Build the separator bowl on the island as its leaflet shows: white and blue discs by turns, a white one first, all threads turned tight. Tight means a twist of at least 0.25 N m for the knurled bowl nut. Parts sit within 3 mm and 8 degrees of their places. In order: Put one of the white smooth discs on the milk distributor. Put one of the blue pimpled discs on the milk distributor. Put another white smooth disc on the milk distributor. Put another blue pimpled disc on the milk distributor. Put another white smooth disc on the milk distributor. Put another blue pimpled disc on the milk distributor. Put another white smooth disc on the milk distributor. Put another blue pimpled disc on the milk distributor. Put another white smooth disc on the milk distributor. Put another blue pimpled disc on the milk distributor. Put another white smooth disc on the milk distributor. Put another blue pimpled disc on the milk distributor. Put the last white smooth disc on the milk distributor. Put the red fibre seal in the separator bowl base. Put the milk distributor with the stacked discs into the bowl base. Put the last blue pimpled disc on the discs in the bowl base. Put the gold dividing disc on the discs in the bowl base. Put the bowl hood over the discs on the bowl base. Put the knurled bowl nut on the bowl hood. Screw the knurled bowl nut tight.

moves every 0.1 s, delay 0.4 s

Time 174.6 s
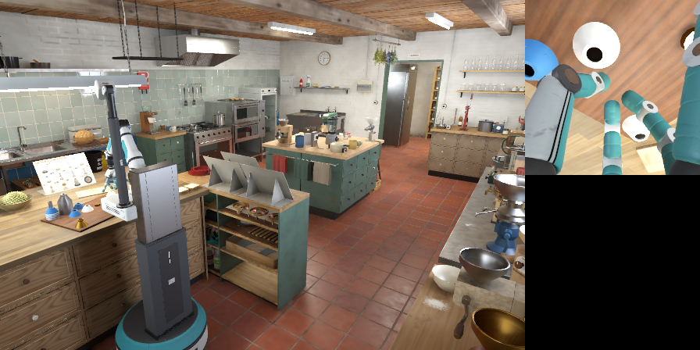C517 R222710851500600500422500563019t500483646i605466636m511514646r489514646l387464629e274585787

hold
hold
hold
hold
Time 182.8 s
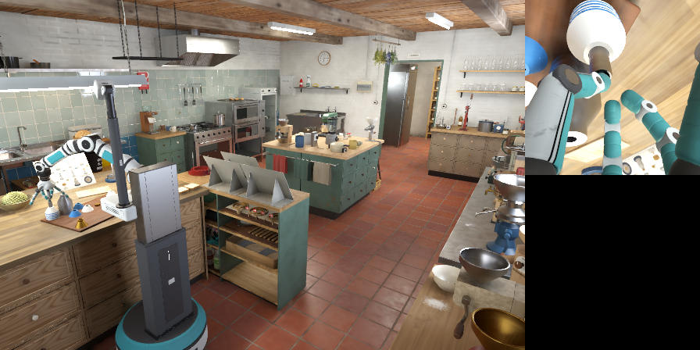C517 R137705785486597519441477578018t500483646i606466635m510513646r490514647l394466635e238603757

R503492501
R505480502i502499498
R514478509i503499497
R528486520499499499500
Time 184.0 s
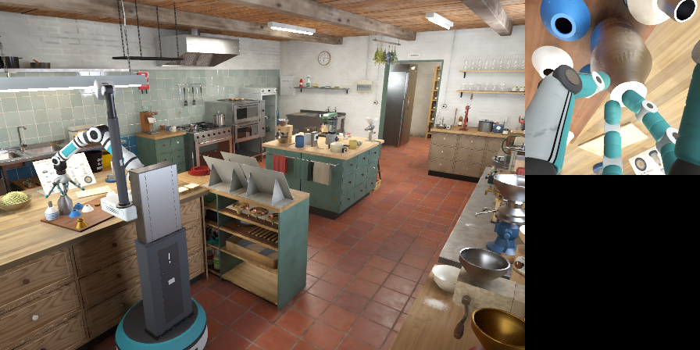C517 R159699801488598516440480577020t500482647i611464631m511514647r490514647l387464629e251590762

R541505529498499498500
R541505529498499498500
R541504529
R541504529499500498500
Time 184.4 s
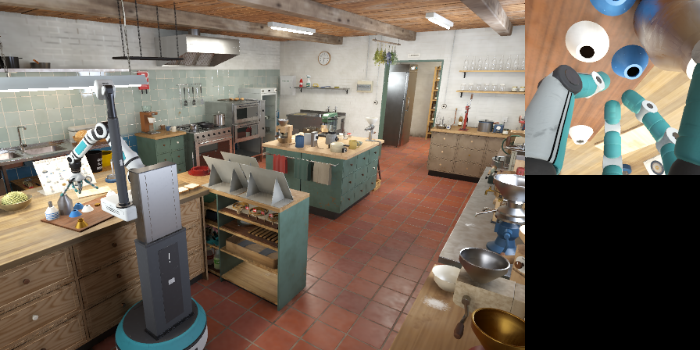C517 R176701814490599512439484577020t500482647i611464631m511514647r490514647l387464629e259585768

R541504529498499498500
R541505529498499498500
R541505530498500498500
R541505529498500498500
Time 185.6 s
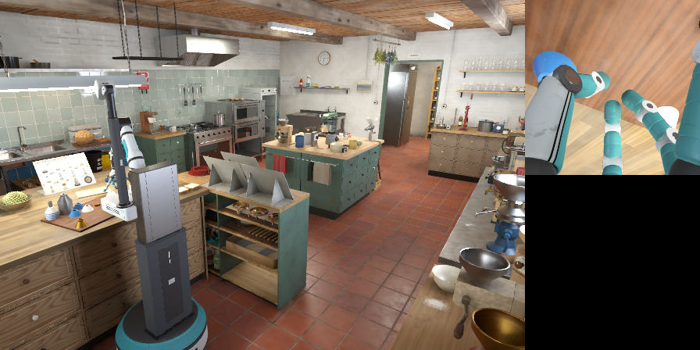C517 R230709853497600503435496576020t500482647i611464631m511514647r490514647l387464629e278582786

R519530513
R508530505
R502522500
hold
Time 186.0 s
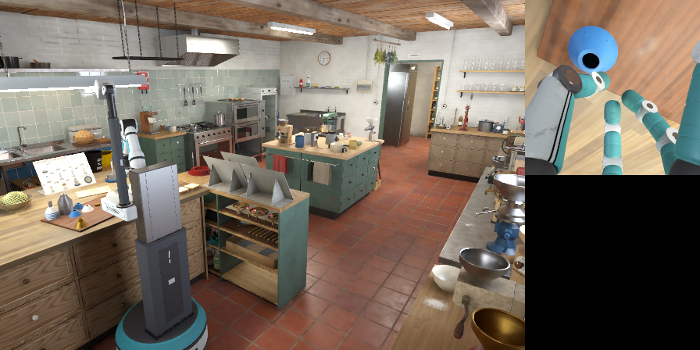C517 R247714864499600501434499575020t500482647i611464631m511514647r490514647l387464629e284585794

R500500499
hold
hold
hold
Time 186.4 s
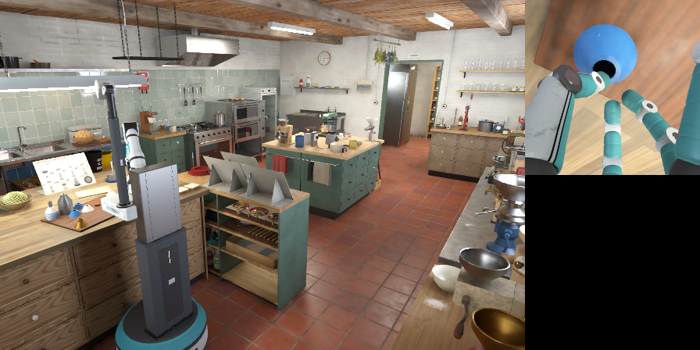C517 R250725867500600500434500575020t500482647i611464631m511514647r490514647l387464629e283591801

hold
R500499499
hold
R500499499
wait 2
R501505498
R501511497
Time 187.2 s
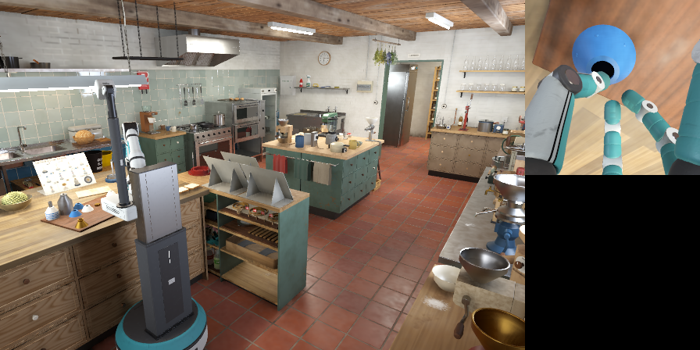C517 R250725867500600500434500576020t500482647i611464631m511514647r490514647l387464629e283591801

R501512497
R501510499
R501506500
R501501499
hold
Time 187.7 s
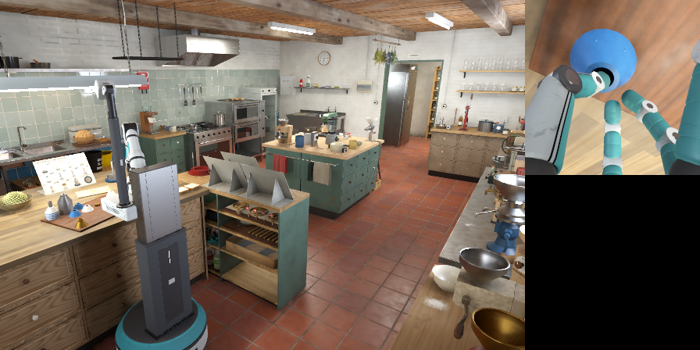C517 R250728866500600500434500576020t500482647i611464631m511514647r490514647l387464629e282592802

hold
Rt500502500m498498500r501498500
Rt500506500m496496500r503496500
Rm496496500r503496500
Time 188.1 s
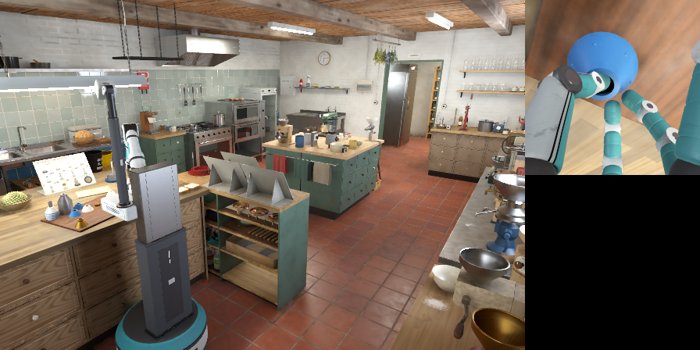C517 R250731866500600500434500576020t500482647i611464631m511514647r490514647l387464629e281594803

Rt500506500m497495500r503495500
Rt500503498i501500499m498497498r502497498
Rt500506496i499500501m496495496r504495496l502500502
R501498499t500508495i496501504m495494495r505494495l506502505
R501490499i494502505l507502506
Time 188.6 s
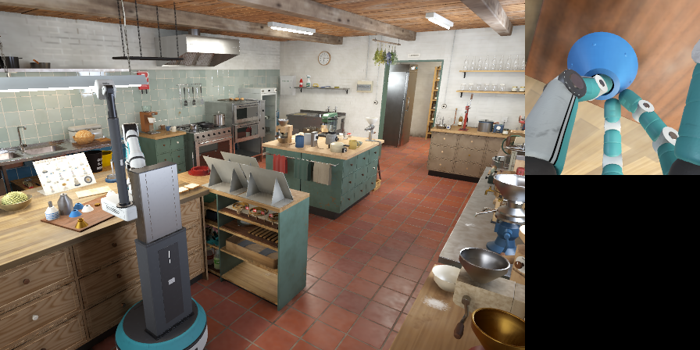C517 R250731866500600500434500576012t500487647i611464631m508511647r492512647l387464629e281594803

R501480499i493502506l506502505
R500466500i494502505m495494496l506502505
R500456499t500503498i495502504m497496497r503497498l506502505
R497451497i497501502l506502504
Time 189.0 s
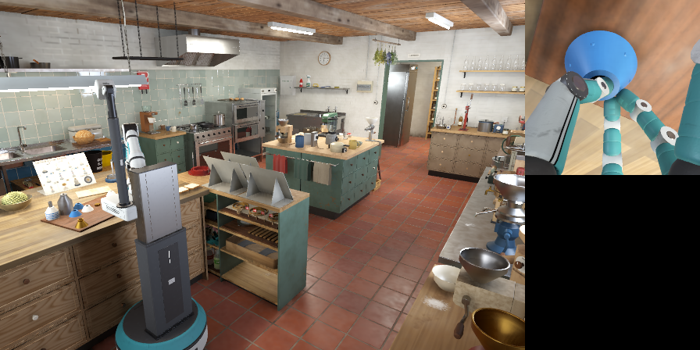C517 R250730866500600500434499576007t500489646i609465633m507509646r493509646l390464632e282593803

R492452493t500504498m496495497l503501502
R482459485500500500500t500505497
R471470478501500501500t500506497i501500499r504496498l503501502
R464482473502501502500
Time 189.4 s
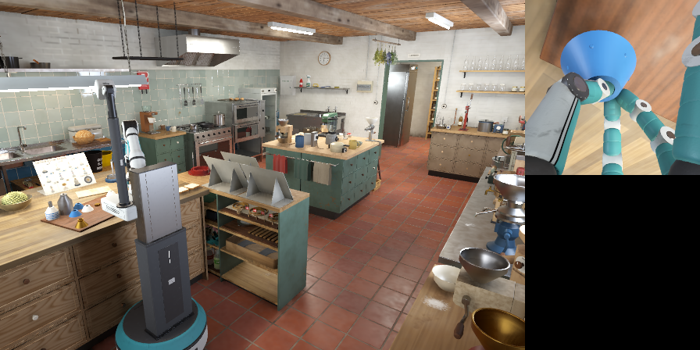C517 R250717866499600501434499576006t500490645i602467639m507509646r493509646l397467638e284587797

R461490470502501502500t500504498m497496497r503497498
R460494470501501502500
R460496470501501502500
R460495470502500502500i505498497
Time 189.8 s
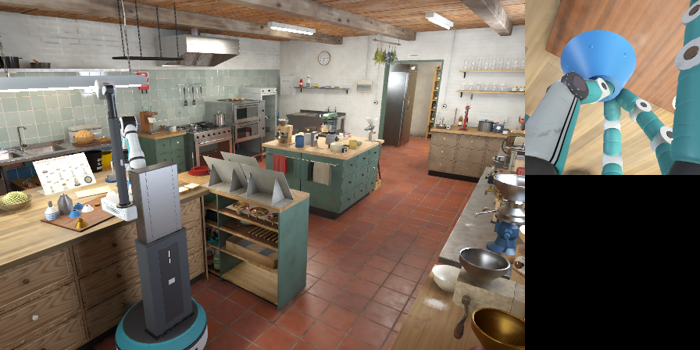C517 R242699860499600502435498576006t500490645i597469642m507509646r493509646l401468640e285579786

R460495469502500502500
R460495470501501502500
R460495470501501502500
R460495470502500502500
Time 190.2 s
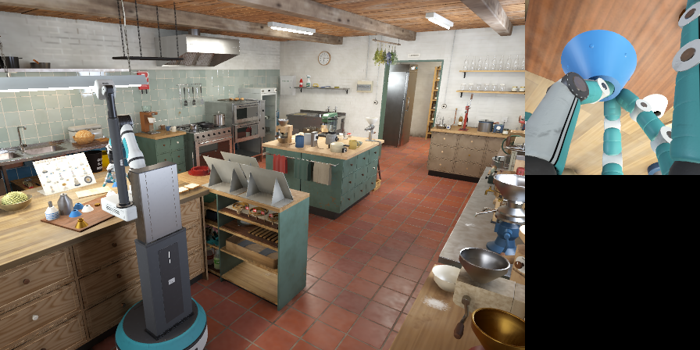C517 R223696847497600504436494577006t500490646i595469643m507509646r493509646l403469642e281577779

R460495470502500502500
R461495470501501502500
R461495470501501503500
R460495470502500503500
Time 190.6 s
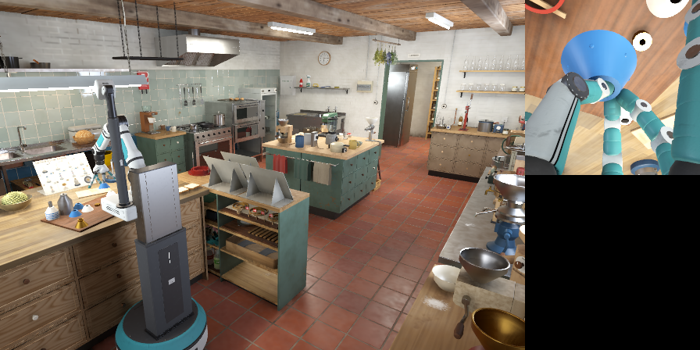C517 R205694834495600507437491577006t500490646i599468641m507509646r493509646l403469642e275577774

R460495471502500502500
R461495471502501502500
R461495470501501502500
R461495470501500502500
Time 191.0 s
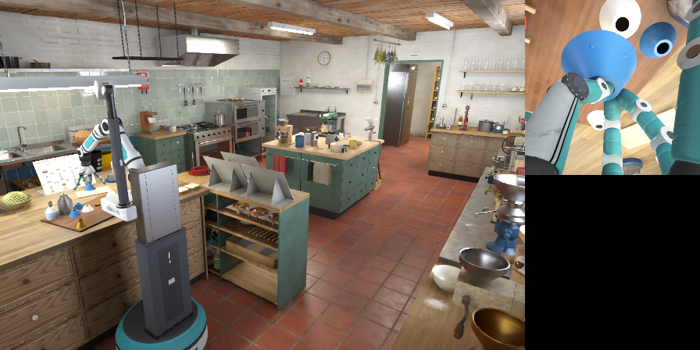C517 R186692820492599510438487577006t500490646i599468641m507509646r493509646l403469642e268579769

R461495471502500502500
R461495471502501502500
R461495470502501502500
R461498470502500503500
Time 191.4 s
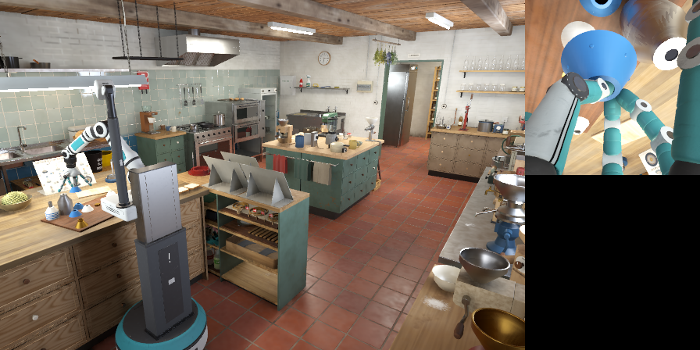C517 R167691807490599513439483578006t500490646i599468641m507509646r493509646l403469642e259584765

R463504472502500503500
R475520481
R488535491m496495497r504496497
R497534498t500505497
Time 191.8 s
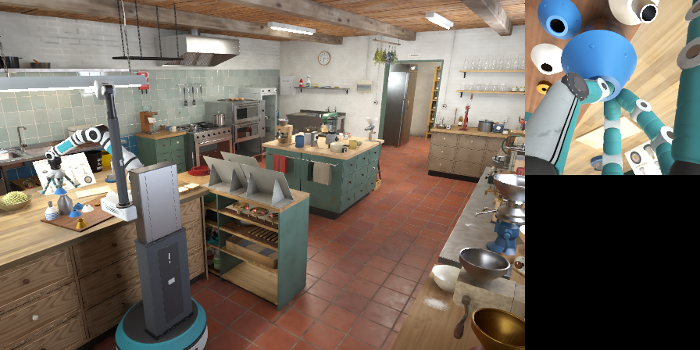C517 R149689794488598517440480578006t500490646i599468641m507509646r493509646l403469642e249591760

R501524499t500506497i501500499m495494496r505495496
R503511500t500505498m496495497r504496497l501500500
Rt500503499m497496498r503497498
Rt500503498i503499498l501500500
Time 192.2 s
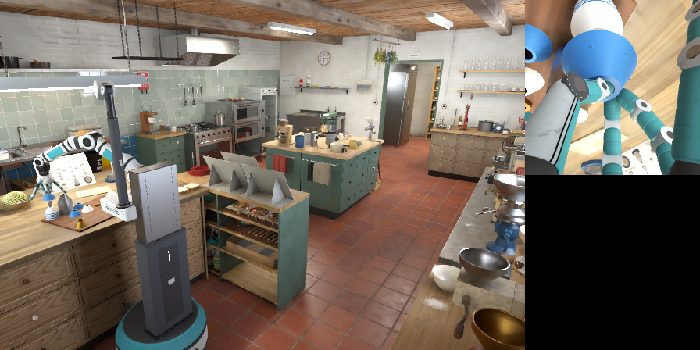C517 R137698785487597519441477577006t500490646i599468641m507509646r493509646l403469642e240601757

Rt500504498l502501501
R501499500m496496497r504497498l503501501
hold
Rt500502499i501500499m498498499r502498499l501500500
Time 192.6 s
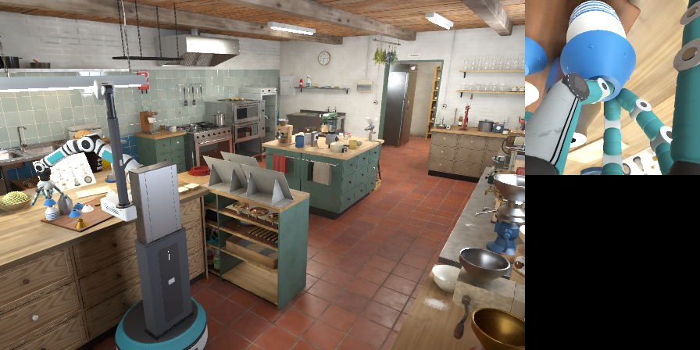C517 R137705785486597519441477577006t500490646i596469643m507509646r493509646l405469642e238603757

Rt500500499i499500501m500499500r500500499l498499499
Rt500499500m500501500r499500500
Rm500501500r499501500
Rt500499500m501501500l499500500
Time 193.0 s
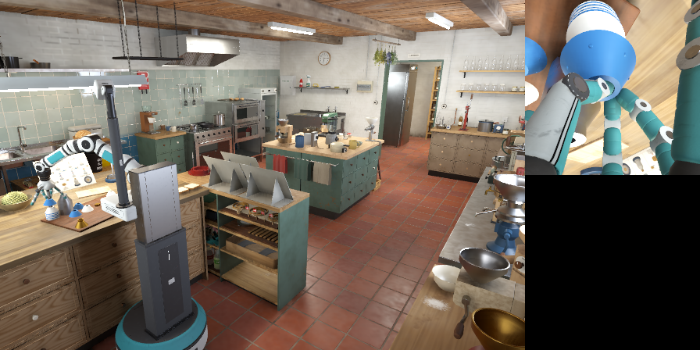C517 R137705785486597519441477577006t500490646i598468641m507509647r493509646l408470643e238603757

Rt500498500i502500499m501502500r499502500l498500499
Rt500495500i502499498m503504500r497504500l498499499
Ri508497494r498504500l490497494
Ri506498496m502503500r498503500l487496491
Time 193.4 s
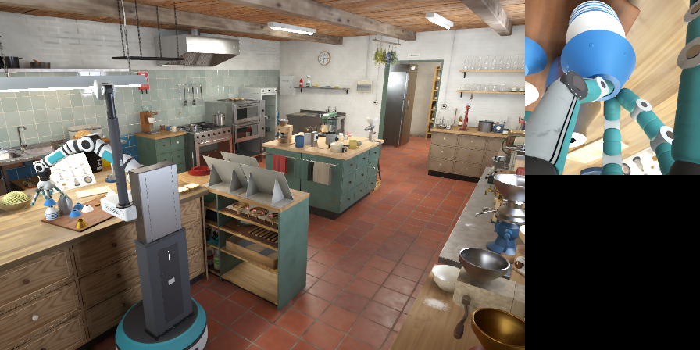C517 R137705785486597519441477577008t500488646i597469642m508510647r492510646l406469643e238603757

Ri512496490
Rt500499500i508498494l493498493
Ri507498494l493497493
Ri506498495l494498494
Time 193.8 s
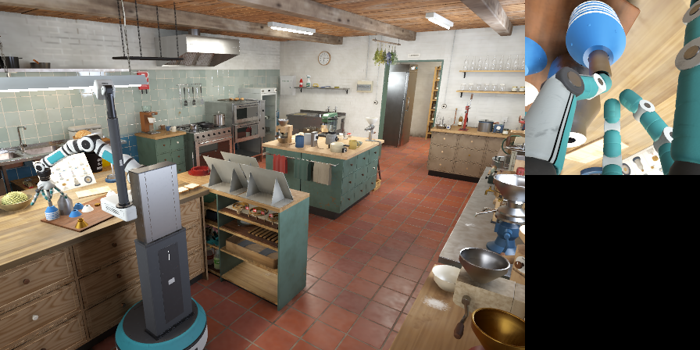C517 R137705785486597519441477577016t500484646i598468641m510513647r490513646l401468640e238603757

hold
hold
Rl495498495
hold
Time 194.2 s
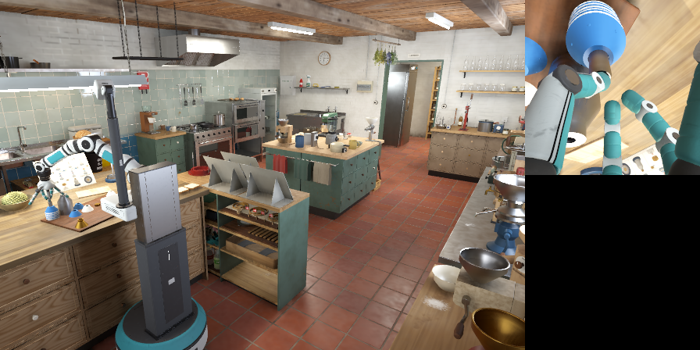C517 R137705785486597519441477577019t500482646i609465633m511514647r490514646l393465635e238603757

R503498501
Rl498499498
Rl498500498
hold
hold
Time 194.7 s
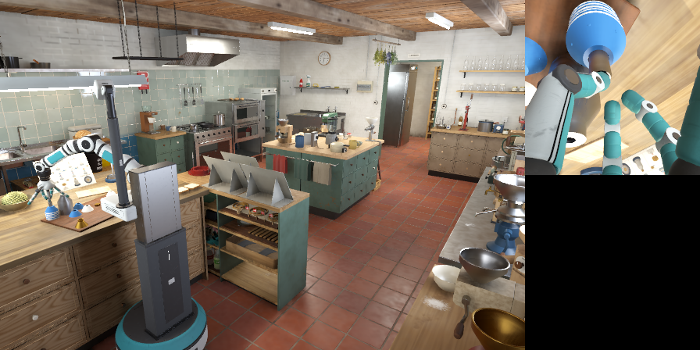C517 R137705785486597519441477577019t500482646i613463629m511514647r490514646l391464633e238603757

R502485500l494498495
R505472503500499500500
R516469511499493498500
R528476521497486496500
R535489528497482495500
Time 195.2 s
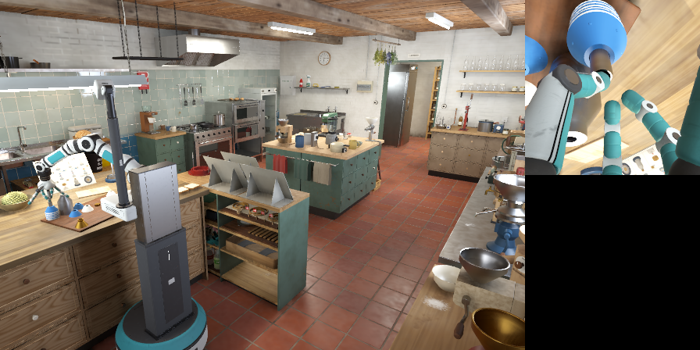C517 R137704785486597519441477577019t500482646i613463629m511514647r490514646l393465635e239603757

R539503531497479494500
R540509532496478494500
R540509532496479494500
R541509531497479494500
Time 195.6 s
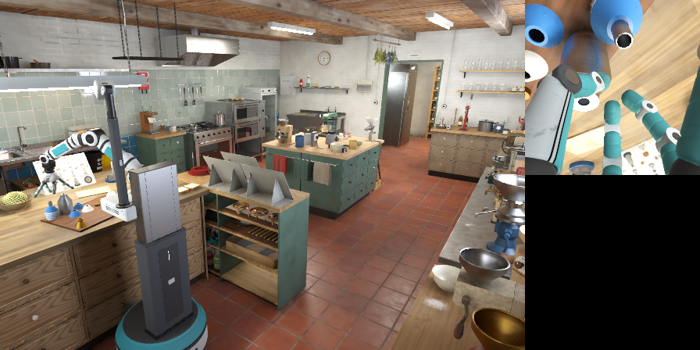C517 R145693792487598514429481568020t500482646i613463629m511514647r490514646l389464631e245595759

R540511530497479494500
R536520527497481494500
R529531523497484495500
R518541514498490497500
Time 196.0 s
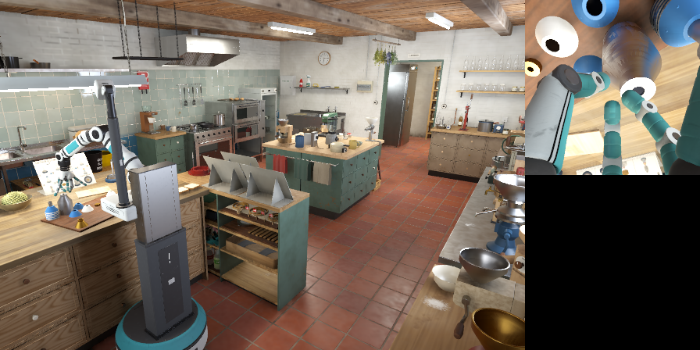C517 R163697805493600505410491542020t500482646i613463629m511514647r490514646l389464631e252590767

R508545506
R503541501
R502531500
R502516500
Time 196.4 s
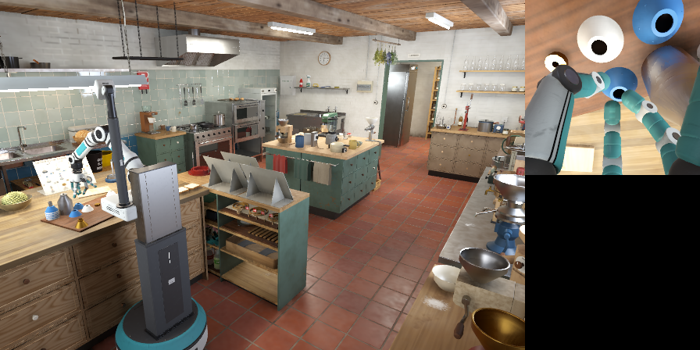C517 R177708816499600499401500517020t500482646i613463629m511514647r490514646l389464631e254591774

hold
hold
R501504500
R501510499
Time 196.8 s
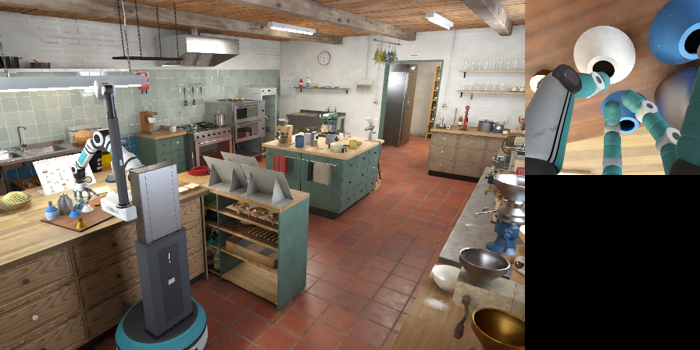C517 R178725817500600499401500515020t500482646i613463629m511514647r490514646l389464631e249599778

R501512499
R501510500
R501505500
R502501500
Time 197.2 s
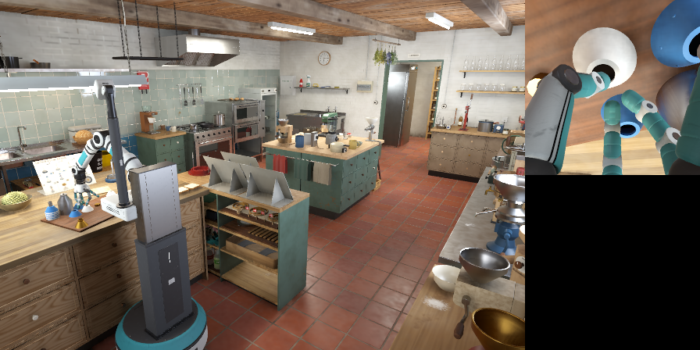C517 R178727817500600500401500515020t500482646i613463629m511514647r490514646l389464631e248600778

hold
hold
Rt500501500m498498499r501499500
Rt500505500m496496499r503497500
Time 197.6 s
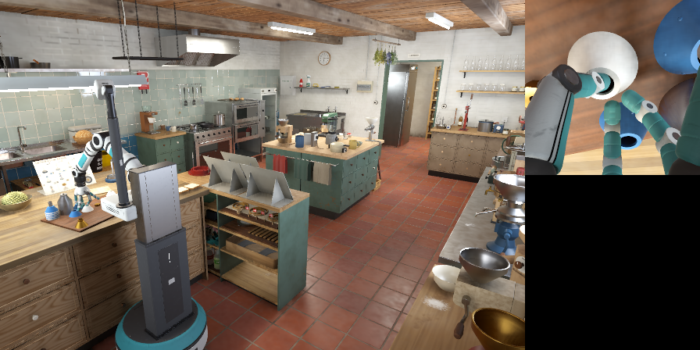C517 R178731817500600500401500515020t500482646i613463629m511514647r490514646l389464631e247602779

Rm497496500
Rt500505500m497496500r503496500
Rt500504500m498497500r502496500
Rt500503499m498498499r501498499l499500499
Rt500505497i498501502m497496497r503496497l501500501
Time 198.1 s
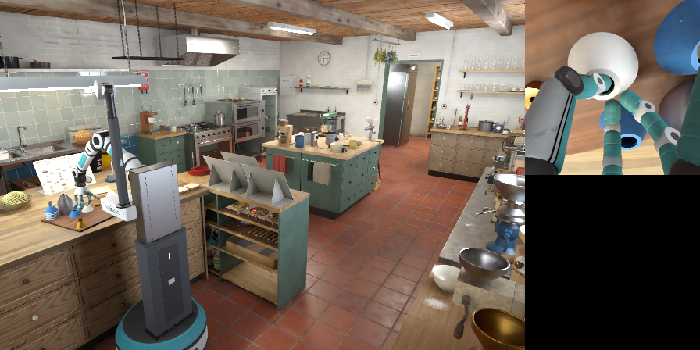C517 R178731817500600500401500515014t500485647i613463629m508512646r491513646l389464631e247602779

Rt500508494i494502505m495494495r504495495l505501504
R501498500t500507495i494502505r504495496l507502506
R502490500t500508496i494502505m495494496r504494497l507502505
R502479500t500507497i494502505r504495497l506502505
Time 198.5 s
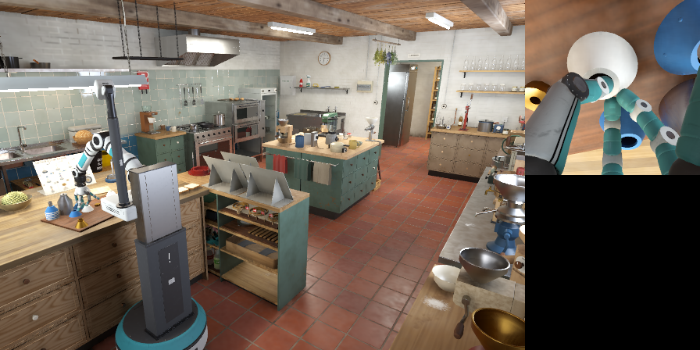C517 R178731817500600500401500515008t500488647i613463629m507510647r492510647l389464631e247602779

R502465500i494502505m497494497l506502504
R502454500i494502504l506502504
R500449499i494502504l504501502
R497449498r503495497l504501502
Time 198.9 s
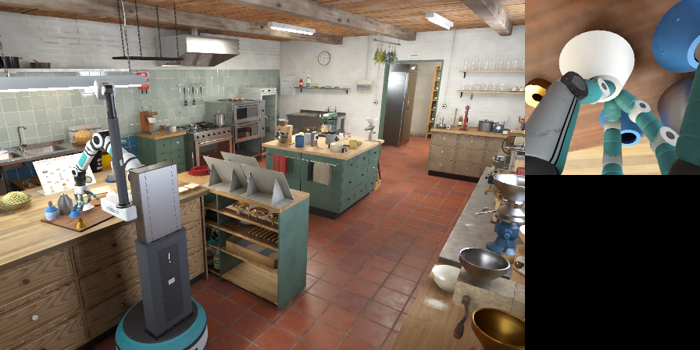C517 R178728817500600500401500515005t500490645i606466635m505509645r494509645l397466637e247602779

R490451492500503501500i495502503l504502502
R483456485501508502500l505502503
R474466478502515504500
R467476473503522505500i497501501l504501502
